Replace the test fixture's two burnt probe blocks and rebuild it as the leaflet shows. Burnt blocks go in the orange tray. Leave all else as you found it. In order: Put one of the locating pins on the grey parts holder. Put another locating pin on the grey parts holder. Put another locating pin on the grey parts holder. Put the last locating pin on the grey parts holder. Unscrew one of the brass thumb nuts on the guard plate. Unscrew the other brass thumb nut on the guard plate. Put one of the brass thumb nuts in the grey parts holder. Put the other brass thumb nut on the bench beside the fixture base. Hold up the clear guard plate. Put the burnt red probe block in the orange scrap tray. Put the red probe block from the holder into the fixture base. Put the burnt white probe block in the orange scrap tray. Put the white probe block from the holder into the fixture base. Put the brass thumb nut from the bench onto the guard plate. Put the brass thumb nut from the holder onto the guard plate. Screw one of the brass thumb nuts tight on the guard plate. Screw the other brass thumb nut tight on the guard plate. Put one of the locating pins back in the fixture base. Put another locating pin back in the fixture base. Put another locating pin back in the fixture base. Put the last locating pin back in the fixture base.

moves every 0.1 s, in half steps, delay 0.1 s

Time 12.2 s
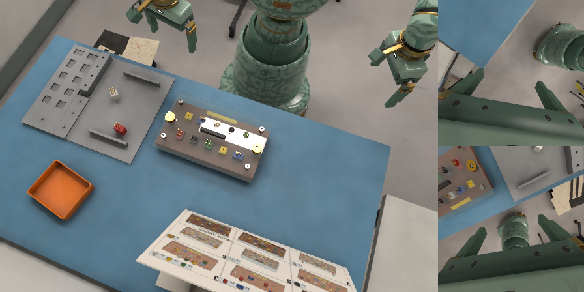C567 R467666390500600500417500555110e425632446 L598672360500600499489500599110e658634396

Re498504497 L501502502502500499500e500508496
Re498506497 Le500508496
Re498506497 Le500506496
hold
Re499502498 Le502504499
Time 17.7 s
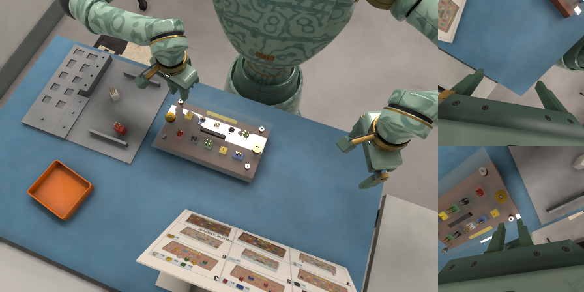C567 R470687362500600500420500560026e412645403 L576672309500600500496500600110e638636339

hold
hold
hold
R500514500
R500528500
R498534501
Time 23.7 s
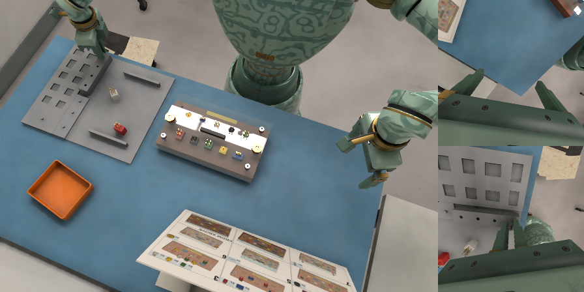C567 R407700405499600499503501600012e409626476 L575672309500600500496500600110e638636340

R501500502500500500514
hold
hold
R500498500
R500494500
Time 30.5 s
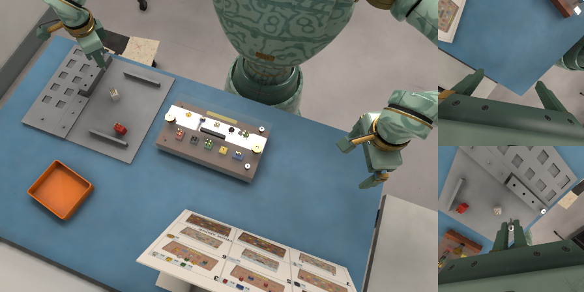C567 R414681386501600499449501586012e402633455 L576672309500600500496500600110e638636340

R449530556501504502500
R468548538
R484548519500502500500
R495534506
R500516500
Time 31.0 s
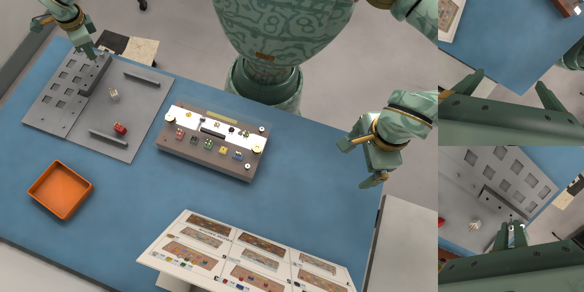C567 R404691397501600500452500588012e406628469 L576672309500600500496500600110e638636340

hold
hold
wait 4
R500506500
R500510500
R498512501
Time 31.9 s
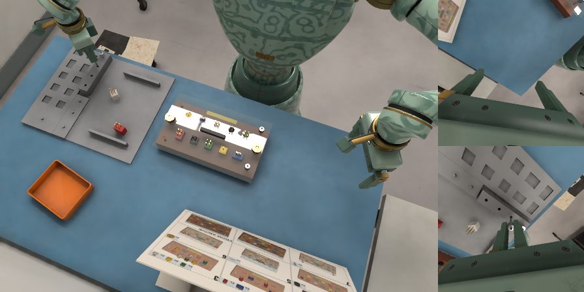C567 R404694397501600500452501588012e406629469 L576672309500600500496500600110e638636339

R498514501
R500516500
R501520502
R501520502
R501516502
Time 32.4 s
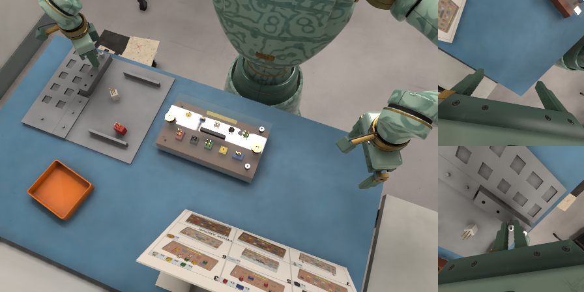C567 R404698397501600500452501588012e405629468 L576672309500600500496500600110e638636339

R500510500
hold
hold
R501498502500500500514
hold
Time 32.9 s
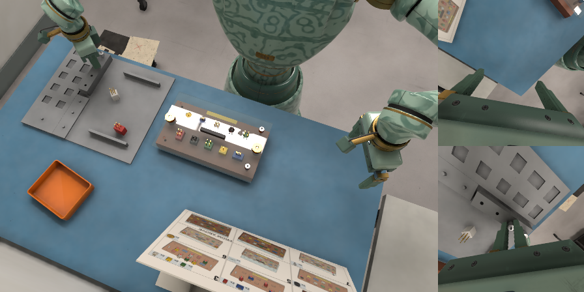C567 R404700397501600500452501588013e405629468 L576672309500600500496500600110e638636339

hold
hold
R500496500
R500474500
R503446498
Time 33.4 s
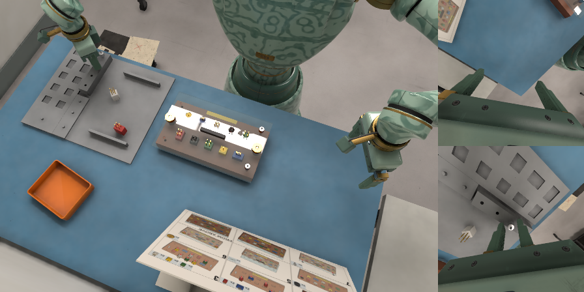C567 R404698397501600500452501588026e405629468 L576672309500600500496500600110e638636339

R518428487
R537424473500498500500
R562448456
R580480440500496500500
R590496433
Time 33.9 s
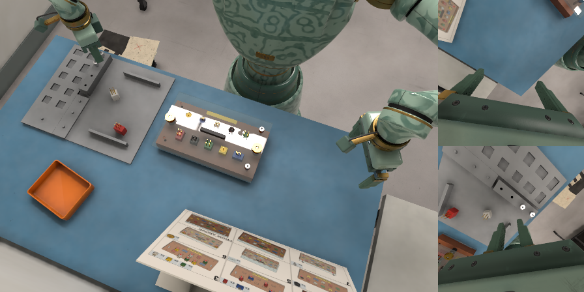C567 R414683389500600499451501587026e404630464 L576672310500600500496500600110e638636339

R593500434500496500500
R591500435500496500500e495526393
R590500436500496500500
R591498435500496500500
R591500435499496498500
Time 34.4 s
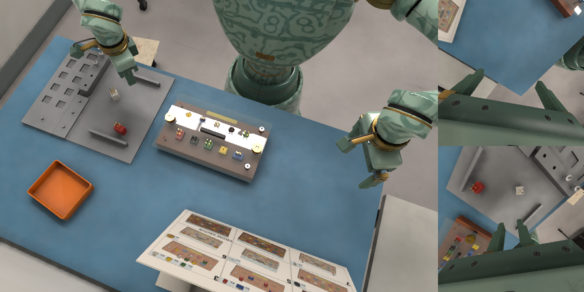C567 R438683371500600500448500585026e401638435 L576672309500600500496500600110e638636339

R588498435499496498500
R590498436499496498500
R590500436499496498500
R588500435499496498500e555508404
R588498435497496500500e563508409
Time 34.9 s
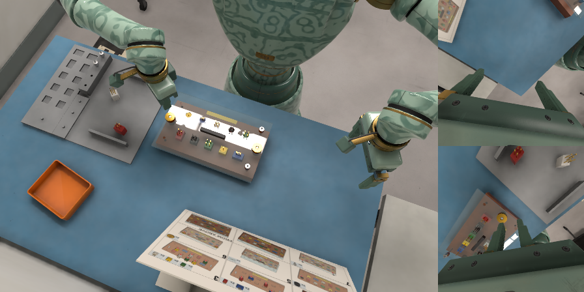C567 R463683352500600500445500583026e410640405 L576672309500600500496500600110e638636339

R590500436497494500500e569504414
R590500436e574502421
R590500433499496498500e580502426
R588498435499496498500e584502432
R588498435497496500500e590502441
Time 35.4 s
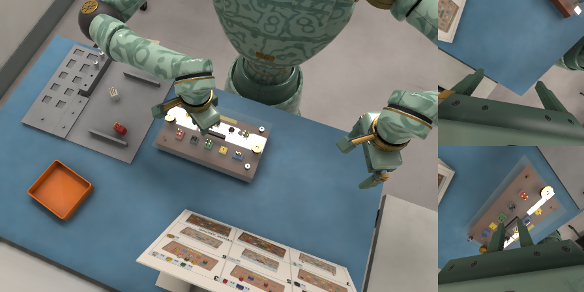C567 R487683334500600501441499581026e430640381 L576672309500600500496500600110e638636339

R588500435497496500500e593500448
R587500436497496500500e599502456
R579502441497496500500
R566506451
R541516468498498497500
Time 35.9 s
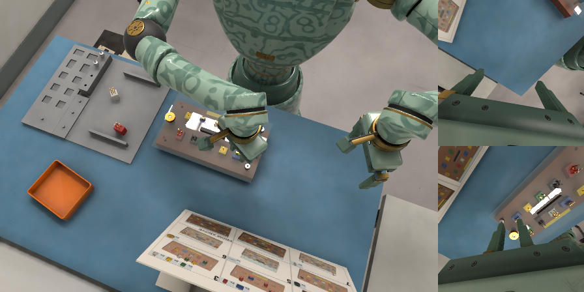C567 R510683317499600500439499579026e456640367 L576672309500600500496500600110e638636340

R518520484
R503514493
hold
hold
hold
hold
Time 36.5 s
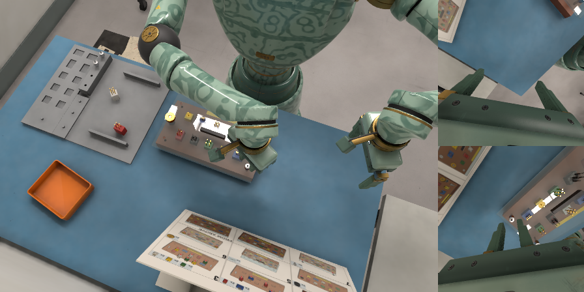C567 R514686313500600499438500579026e464642365 L576672309500600500496500600110e638636340

R500514503
R500530503
R500536503
R500534503
R501528502
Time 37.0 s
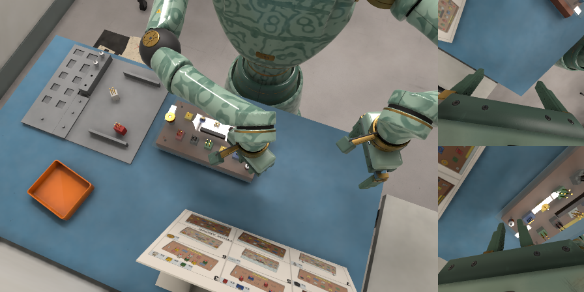C567 R514694314500600500438500579026e464647366 L576672309500600500496500600110e638636340

R500520500
R500510500
R500502503
hold
hold
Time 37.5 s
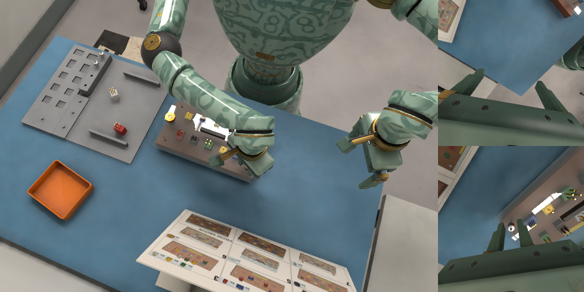C567 R514697314500600499438501579026e464648366 L576672309500600500496500600110e638636340

hold
hold
R500498500500500500474
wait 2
R501500502
R501490502
R501472502
R500450503
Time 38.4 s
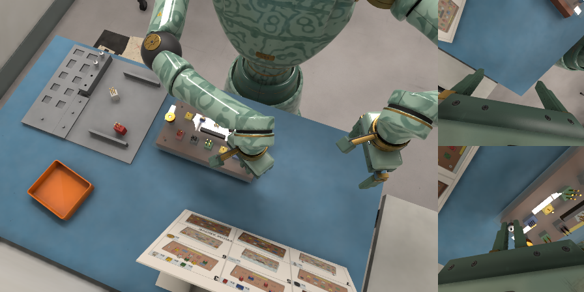C567 R514696314500600500438500579012e464648366 L576672309500600500496500600110e638636340

R498438504498500501500e497468495
R480440514
R450454530500502500500
R425468546502504499500
R411486558503504500500
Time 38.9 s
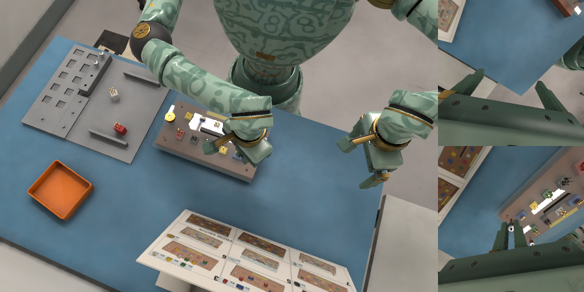C567 R509683317500600498438501579012e457640367 L576672309500600500496500600110e638636340

R408498563503504500500e402502545
R406502562503504500500e407506552
R405502560503504500500e413504560
R405500563503504500500e417500566
R406500565503504500500e423500572
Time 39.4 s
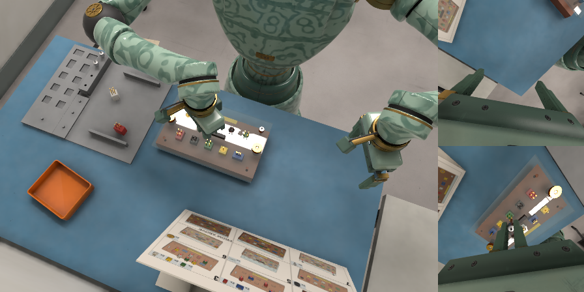C567 R485681333500600498441502581012e430640380 L576672309500600500496500600110e638636340

R406502562503504500500e429500575
R405502560503504500500e435498581
R406502562503504500500e439500590
R406500562501504502500e447500594
R406500562501506502500e455498596
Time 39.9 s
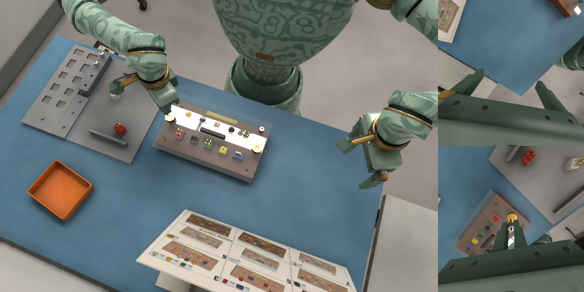C567 R459681350501600499444501583012e411640403 L576672309500600500496500600110e638636340

R405502563e462496598
R404502561503504500500
R406502562503504500500
R406500562501504502500
R406500562501504502500
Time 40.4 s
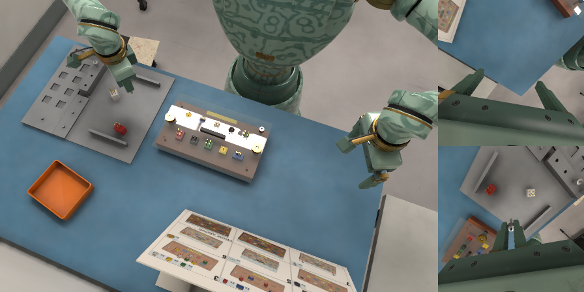C567 R434681366501600499448501585012e402639430 L576672309500600500496500600110e638636340

R406500562501506502500
R407500559
R408504561501504502500
R421518551
R443540538501502502500
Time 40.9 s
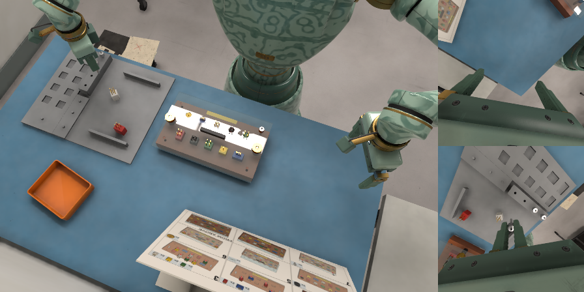C567 R406682384500600500452500588012e402632458 L576672310500600500496500600110e638636340

R466550522
R485542510500502500500
R498526504
R501510502
hold
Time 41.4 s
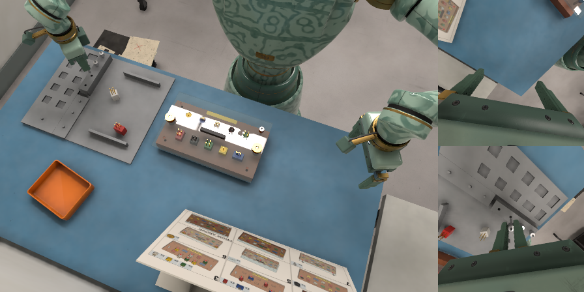C567 R400693389500600500453500588012e403632461 L576672309500600500496500600110e638636339

hold
hold
R500500500
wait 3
R500504500
R500510497
R500512497
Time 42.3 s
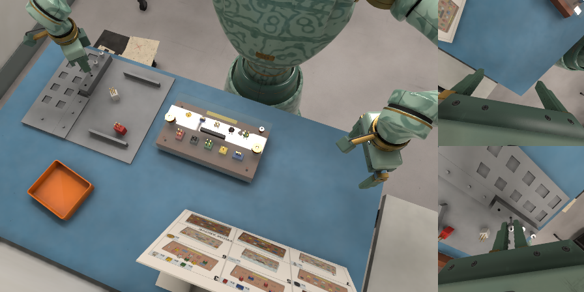C567 R400694388500600500453500588012e403632460 L576672310500600500496500600110e638636339

R500512500
R500516503
R501520502
R501520502
R500518500
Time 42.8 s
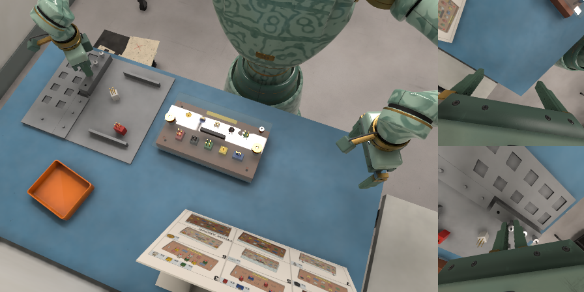C567 R400698388500600500453500588012e403633460 L576672310500600500496500600110e638636339

hold
hold
R501498502
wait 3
R500500500500500500514
hold
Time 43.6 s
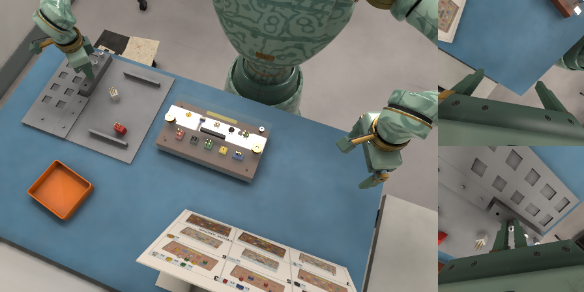C567 R400700388500600500453500588012e403633460 L576672309500600500496500600110e638636339

hold
hold
R501486502
R501462502
R517446496500498500500
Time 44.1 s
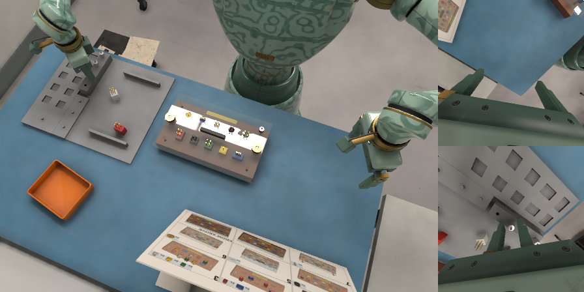C567 R400699388500600500453500588026e403633460 L576672309500600500496500600110e638636339

R544442483500492500500
R571454472500488500500
R587478467500486500500
R598494465500484500500
R599500464500484500500
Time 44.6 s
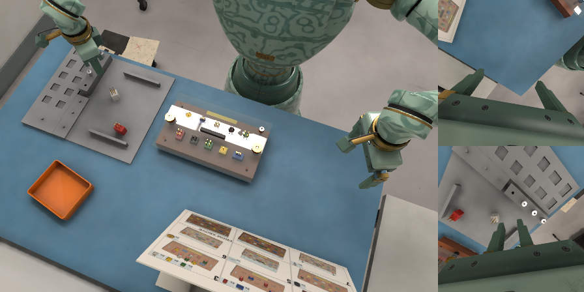C567 R414687383499600500446500584026e402634454 L576672309500600500496500600110e638636339

R599500464502484499500
R600500465500484497500e502520417
R599498464499484498500
R599498464500484500500
R599500464500484500500
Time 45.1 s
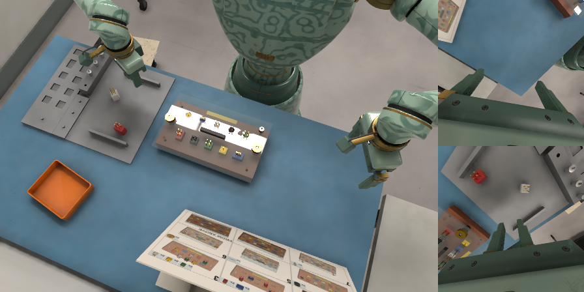C567 R441687372499600500434500575026e402641432 L576672309500600500496500600110e638636339

R599500464499484498500
R599498464499484498500
R598498465499484498500
R598500465499484498500e556508406
R599500464499484498500e564510410
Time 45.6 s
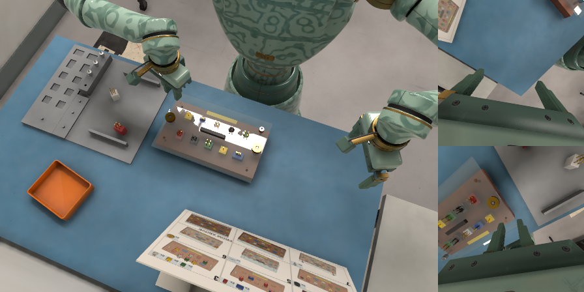C567 R468687362499600500423499564026e411643404 L576672309500600500496500600110e638636339

R599498464499484498500e570506416
R599498464499484498500e575502422
R598500465499484498500e579504429
R597500463499484498500e587506436
R598498462499484498500e590506443
